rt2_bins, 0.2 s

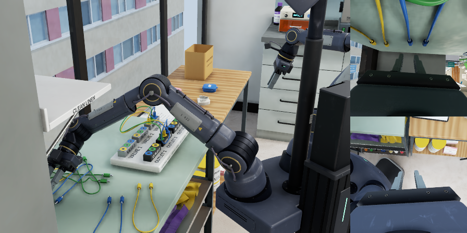R 331 -238 212, 26 26 -93, 71 -71 0, 30. L 379 739 53, -38 75 -55, -89 -45 0, 28. Base. Camera -785 1046 788, 75 -53 -40, -58 -82 -1

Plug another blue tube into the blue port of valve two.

0 128 128 128 128 128 128 185 131 125 117 128 128 145 190 128 128 128
